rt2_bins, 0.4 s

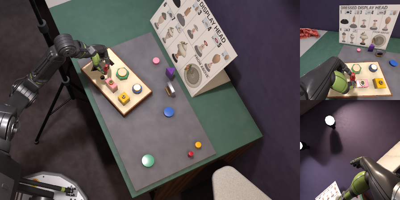R 402 -117 411, 19 98 -3, 94 -17 28, 96, tips 15 -12 123, 21 106 124, 4 106 125, -13 107 122, -28 104 102. L 305 571 149, 37 -36 -86, -40 -89 20, 7, tips 15 -28 125, 16 -55 126, 7 -45 63, -10 -42 56, -22 -41 51. Base. Camera 511 -65 1486, -1 36 -93, 99 12 3

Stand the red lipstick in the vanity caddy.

0 128 128 128 128 128 128 0 128 128 128 128 128 128 128 128 128 128 128 128 128 128 128 115 134 93 123 134 129 255 128 128 128 128 128 128 128 128 128 128 128 128 128 128 128 128 128 128
